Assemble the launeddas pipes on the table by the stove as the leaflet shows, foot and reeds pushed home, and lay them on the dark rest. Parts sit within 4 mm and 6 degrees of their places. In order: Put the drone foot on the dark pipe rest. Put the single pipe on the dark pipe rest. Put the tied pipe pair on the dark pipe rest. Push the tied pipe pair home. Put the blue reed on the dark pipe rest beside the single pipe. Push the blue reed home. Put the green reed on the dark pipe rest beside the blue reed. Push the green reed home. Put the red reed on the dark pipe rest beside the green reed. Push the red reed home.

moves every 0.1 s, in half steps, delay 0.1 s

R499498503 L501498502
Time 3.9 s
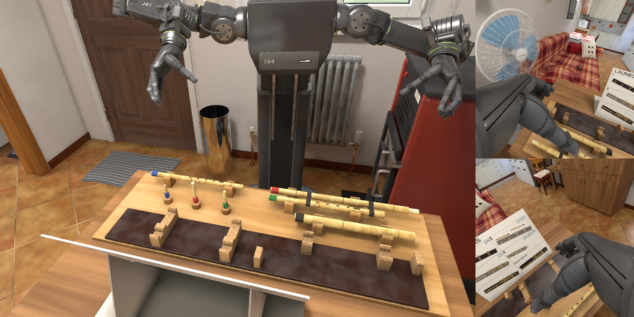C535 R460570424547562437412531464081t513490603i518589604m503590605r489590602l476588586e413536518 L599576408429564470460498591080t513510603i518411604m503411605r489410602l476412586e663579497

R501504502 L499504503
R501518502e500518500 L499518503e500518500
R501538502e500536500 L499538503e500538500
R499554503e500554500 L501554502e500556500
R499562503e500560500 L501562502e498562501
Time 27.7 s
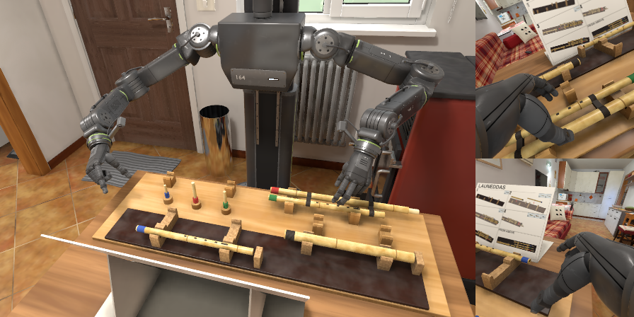C535 R415628409556574463474474407059t513490604i513587604m506536563r492534555l482533550e399605521 L560637403464593505526505596059t513497604i520425605m505425605r492466555l483467550e635592477

R505522502t500511501i500484501 L495536503499502498500
R505524502t500513500i500488500 L495540503
R505524502t500512500i500488500 L496540504
R505522502t500512500i500488500 L496536504
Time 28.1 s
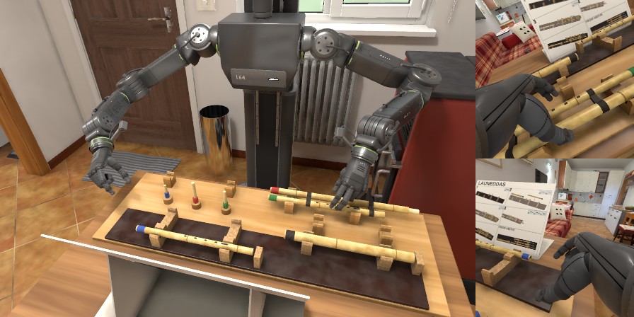C535 R415632409556574463474474407032t513507605i512566605m506536563r492534555l482533550e399606521 L559644403465593505527505596059t513497604i520425605m505425605r492466555l483467550e634596477

R504516503t500512500i500489500 L497524504
Rt500510500i500495500
Rt500506500i500499500
Rt500502499i501494499m500500499
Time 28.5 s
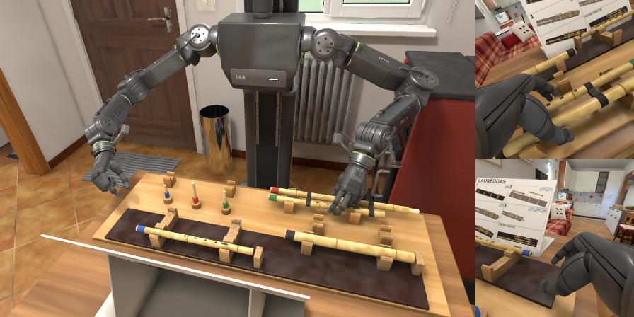C535 R416634409556574463474474407018t513517605i513559605m506536563r492534555l482533550e400607521 L559646403465593505527505596059t513497604i520425605m505425605r492466555l483467550e633598477

Rt500501500i500499500
hold
Rt500506499i500497499r500500499 Lt500494500i500505500m500505500
Rt500501500i499500500m500500501r499500500
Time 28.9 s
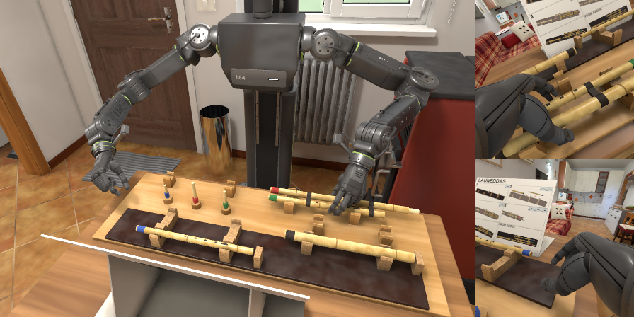C535 R416634409556574463474474407015t513519604i513557605m506536562r492534555l482533550e400607521 L559646403465593505527505596057t513496604i520426605m505425605r492466555l483467550e633598477

Rt500504499i500496499m499500500 Lt500494500i500505500m500505500
Rt500500501i500502501r500500501 Lt500495500i500505500m500505500
Lt500495500i500505500m500505500
Lt499500500i500505500m500505500
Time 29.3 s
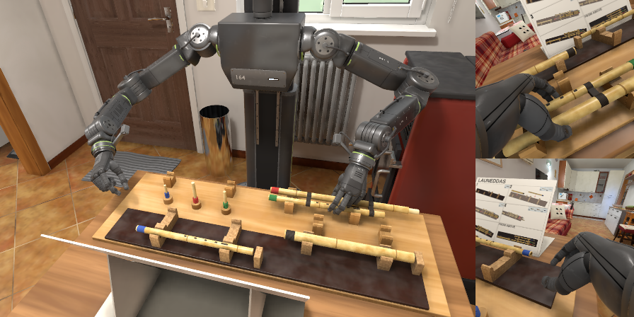C535 R416634409556574463474474407013t513521605i513557606m505536562r492534556l482533550e400607521 L559646403465593505527505596046t513490604i520432605m505432605r492466555l483467550e633598477

Lt500497500i499501500m500501500
L499500503t500490499i499503499m500502499r500500499l500500499
Lt501483498i499505499m500504499r500500497l500500498
Li500507500m500506499
L501488502t501484498i500509500m500508499l500500498
L501470502r499500498l500500498
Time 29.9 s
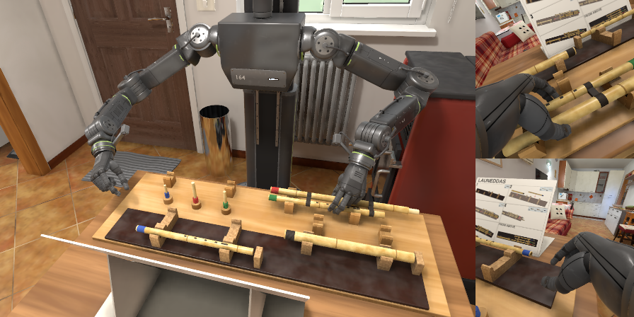C535 R416634409556574463474474407013t513521605i513557606m505536562r492534556l482533550e400607521 L559646404465593505527505596044t513488604i520432606m505432605r492466552l482467548e633598477

L497446495i499509499r499500498
L487430484r500500498l500500498
L473432460
L453452432498500501500r500499498l500499498
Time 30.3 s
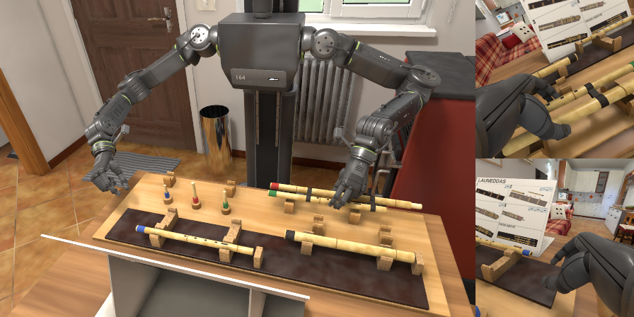C535 R416634409556574463474474407013t513521605i513557606m505536562r492534556l482533550e400607521 L558638402465593505527505596043t513489604i520433606m506433605r492466550l482467546e632597475

L434472408
L419486395
L406492397t502484498r500499498l500499499
L392494409
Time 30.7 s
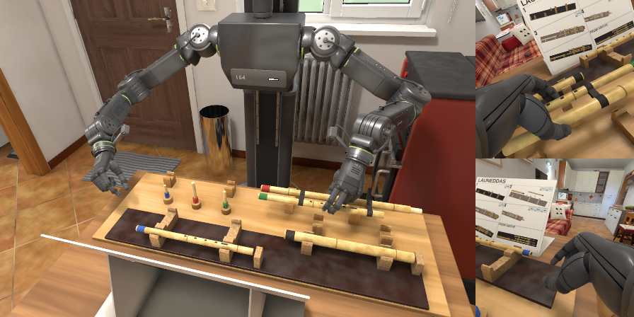C535 R416634409556574463474474407013t513521605i513557606m505536562r492534556l482533550e400607521 L548634387464593505527505596043t512489604i520433606m506433605r492465549l482466544e617607462

L378496434
L366498460
L360500487
L357502509
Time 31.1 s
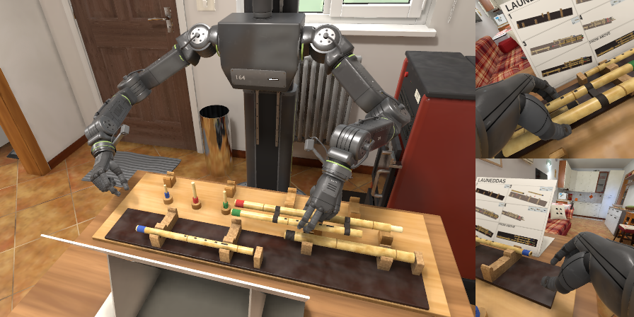C535 R416634409556574463474474407013t513521605i513557606m505536562r492534556l482533550e400607521 L526634376464593506528505596043t513489605i520433606m506433605r492464547l482465543e599612450

L357504522e402514469
L358504528
L359504530
L359502530
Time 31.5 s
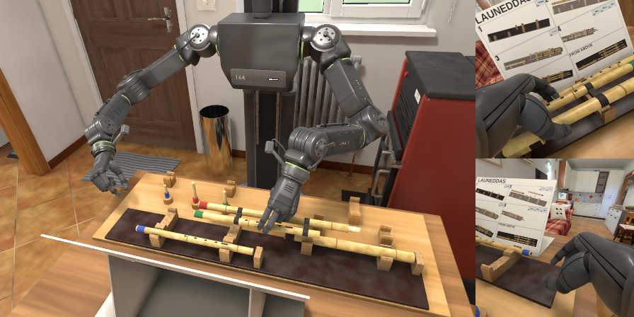C535 R415634409556574463474474407013t513521605i513557606m505536562r492534556l482533550e400607521 L506635379465593505527505596043t513489605i520433606m506433605r492464547l482465543e583614446

L363502530
L371502528
L385506526
L404512523
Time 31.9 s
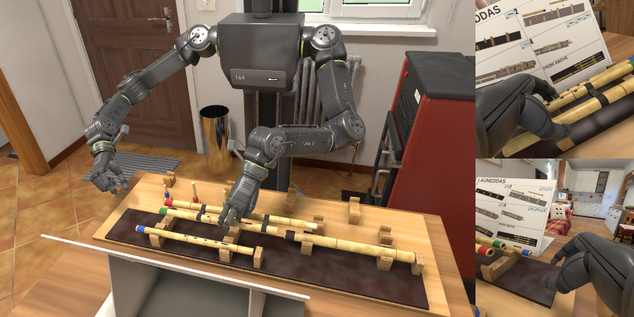C535 R415634409556574463474474407013t513521605i513557606m505536562r492534556l482533550e400607521 L481635384465593505527505596043t513489605i520433606m506433605r492464547l482465543e566614444

L425520520
L444524517
L462522512
hold
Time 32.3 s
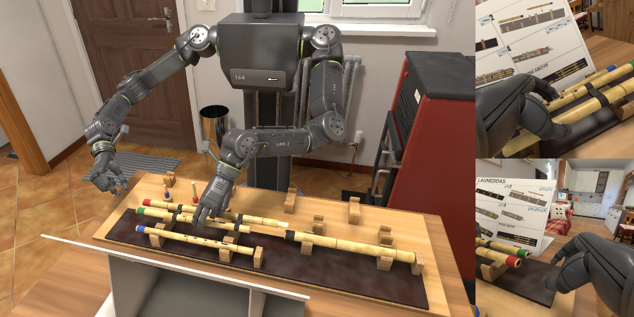C535 R415634409556574463474474407013t513521605i513557606m505536562r492534556l482533550e400607521 L470639387465593505527505596043t513489605i520433606m506433605r492464547l482465543e557615445

L492506506
hold
hold
hold
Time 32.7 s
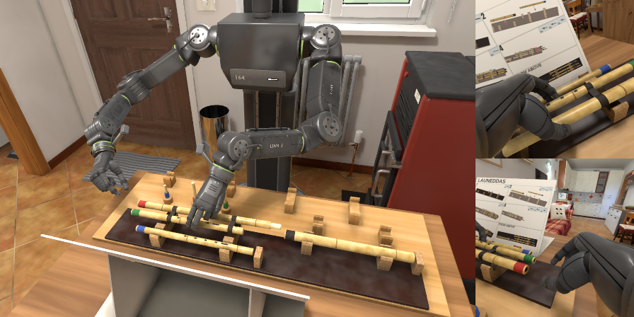C535 R415634409556574463474474407013t513521605i513557606m505536562r492534556l482533550e400607521 L469640387464593505527506596043t513489605i520433606m506433605r492464547l482465543e556615446

hold
hold
L504498500
hold
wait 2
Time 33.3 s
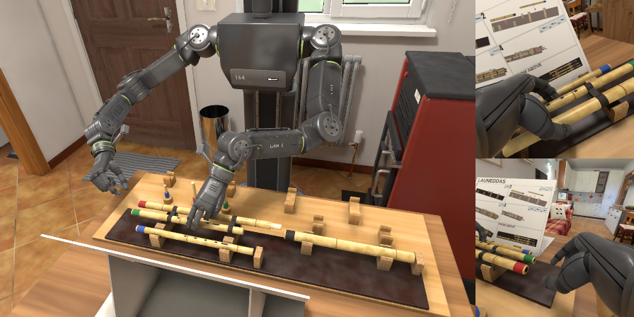C535 R415634409556574463474474407013t513521605i513557606m505536562r492534556l482533550e400607521 L469640387464593505527506596043t513489605i520433606m506433605r492464547l482465543e556615446

L504498503
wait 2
L504506500501500502500
L506514499
L506520499
L504520500501500502500
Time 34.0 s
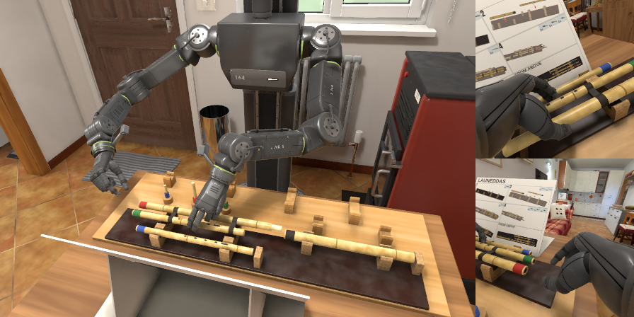C535 R415634409556574463474474407013t513521605i513557606m505536562r492534556l482533550e400607521 L470642387464593505527505596043t513489605i520433606m506433605r492464547l482465543e556616446

L503514501
hold
hold
hold
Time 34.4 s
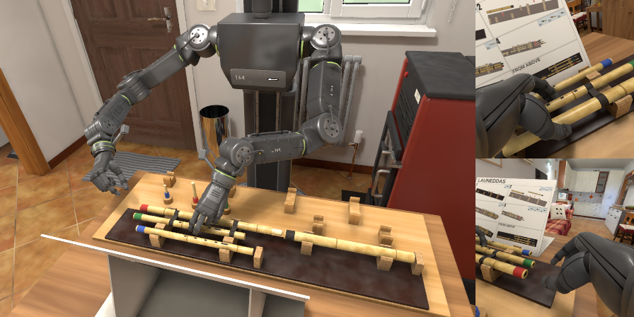C535 R415634409556574463474474407013t513521605i513557606m505536562r492534556l482533550e400607521 L470644387463593505527505596043t513489605i520433606m506433605r492464547l482465543e556617447

hold
L507500501e504496496
L511500499e508496494
L514500497
L514498497
L515498499
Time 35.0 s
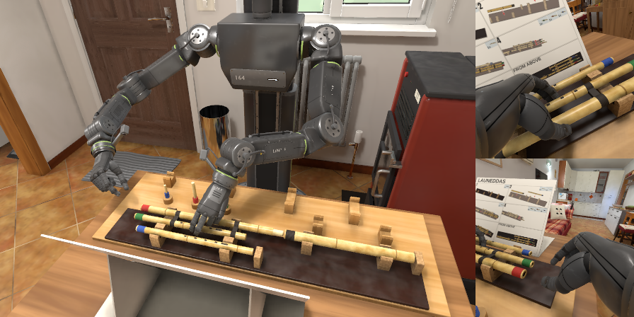C535 R415634409556574463474474407013t513521605i513557606m505536562r492534556l482533550e400607521 L471644386463593505527505596043t513489605i520433606m506433605r492464547l482465543e558616446

L515498499
L517498498
L516498496
L516498496t500484498i500508499m499508498l500500499
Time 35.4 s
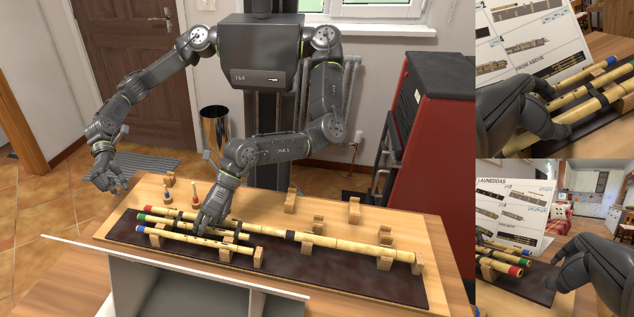C535 R415634409556574463474474407013t513521605i513557606m505536562r492534556l482533550e400607521 L473644386463593505527505596043t513489605i520433606m506433605r492464547l482465543e560617446

L514498497
L515498499
L515498499
L517498498
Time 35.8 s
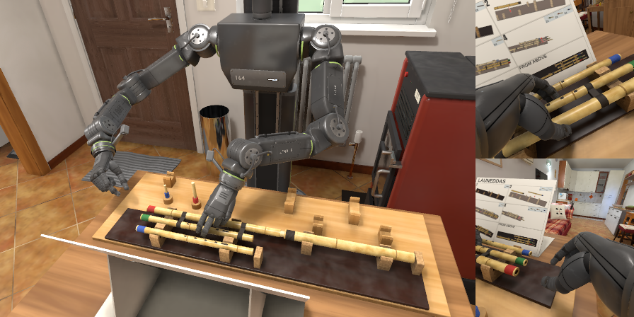C535 R415634409556574463474474407013t513521605i513557606m505536562r492534556l482533550e400607521 L475644385463593505527505596043t512489605i520433605m505433605r492464547l481465542e562617446

L516498496
hold
hold
hold
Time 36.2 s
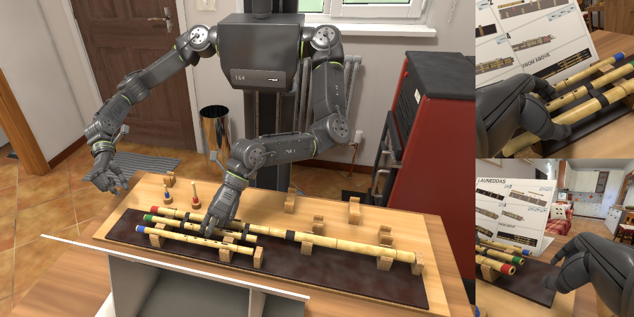C535 R415634409556574463474474407013t513521605i513557606m505536562r492534556l482533550e400607521 L477644385463593505527505596043t512489605i520433605m505433605r492464547l481465542e563617446

hold
Lt501492499i500504499m500504499
L504498503t500501500i500501500m500501500
L504496503i500499500m500499500
L504494503t500501500i500498500m500498500
L502482504t500501500i500497500m500497500
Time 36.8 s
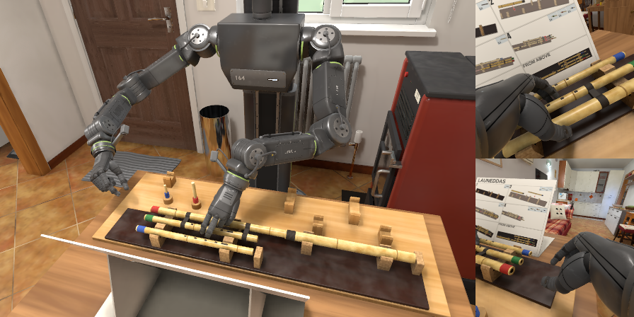C535 R415634409556574463474474407013t513521605i513557606m505536562r492534556l482533550e400607521 L477644385463593505527505596047t512491605i521432605m505432605r492464547l481465542e563617446

L502466504t500502500i500497500m500497500
L504442503t500503500
L513428498t500502500r500502502l500500501
L540434482r500502505l501502504
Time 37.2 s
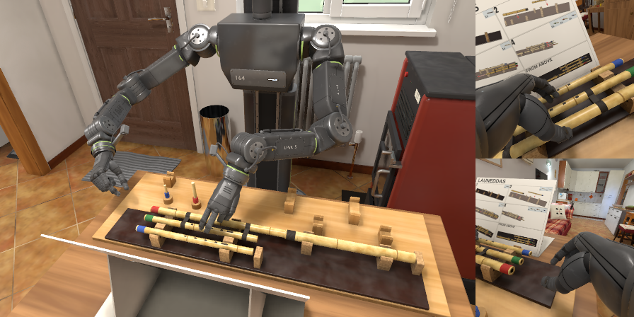C535 R415634409556574463474474407013t513521605i513557606m505536562r492534556l482533550e400607521 L477637385463593505527505596052t512494605i521429605m505429605r492465547l481465543e563615445

L573452463498500501500t500499500r500502505l500501503
L604474448496500502500t500499500i499500500r500500503l501501505
L621488438495500503500r500500502e581484496
L630498433495500503500r500500502l501501503
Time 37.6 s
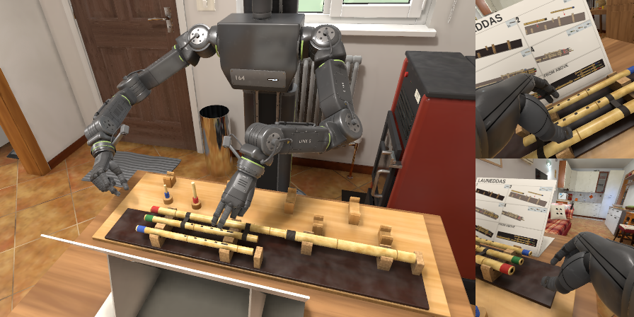C535 R415634409556574463474474407013t513521605i513557606m505536562r492534556l482533550e400607521 L491631378463593504527507596052t512493605i520429605m505429605r492466552l482467548e572612443

L633500431495500503500
L635502430r500500502l500500501
R504500503 L635502430495500503500l500500501
R513506500 L635502430
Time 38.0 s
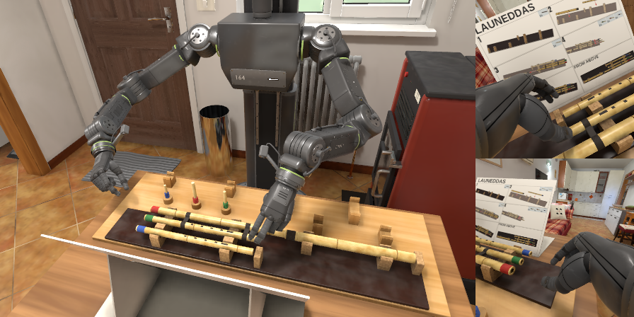C535 R416634409556574463474474407013t513521605i513557606m505536562r492534556l482533550e400607522 L512631366461592502527510596052t512493605i520429605m505429605r492467555l482467550e584610443

R524514499 L632502432494498501500
R532520497 L626506435494498501500
R536524496 L614514441
R538524495 L589536455496500500500
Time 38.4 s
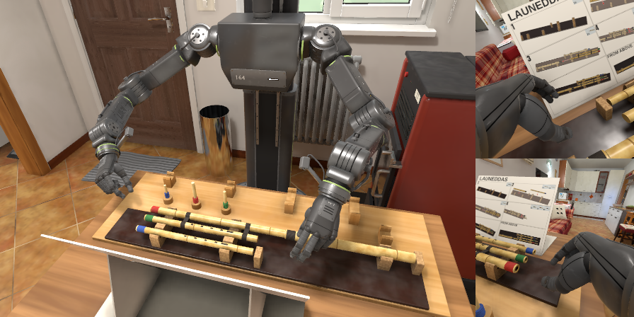C535 R420637409556574463474474407013t513521605i513557606m505536562r492534556l482533550e401609521 L532633355461592499527512595052t512493605i520429605m505429605r492466555l482467550e591607444

R538526495500498500500 L561556470
R538524496 L533572486
R537524497 L513574496
R534520496 L504562500
